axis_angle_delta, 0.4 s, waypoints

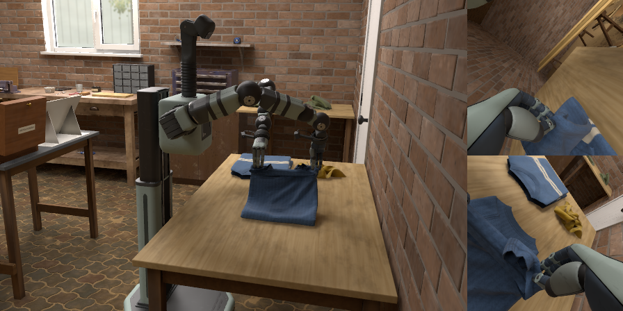R 585 -43 961, 1 -24 -97, -3 97 -24, 0, tips 17 37 103, 19 50 106, 4 47 105, -10 42 102. L 357 -64 959, 2 -27 -96, -8 96 -27, 0, tips 13 -38 102, 17 -50 105, 3 -49 105, -11 -44 102. Base. Camera 620 -1689 1438, -21 94 -26, 98 22 2

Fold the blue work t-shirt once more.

right position: 0.0 2.6 -2.8; rotation: -0.98 0.04 -0.21 2.4; thumb: 0.0 2.7 -1.6; index: -0.3 -2.1 -1.0; middle: 0.1 -0.9 -0.5; ring: 0.0 0.0 0.0
left position: -0.1 3.1 -2.8; rotation: -0.84 -0.06 -0.53 3.6; thumb: 0.4 -2.6 -1.5; index: 0.0 1.9 -0.9; middle: 0.0 0.9 -0.5; ring: 0.0 0.0 0.0
base: 0.0 0.0 0.0
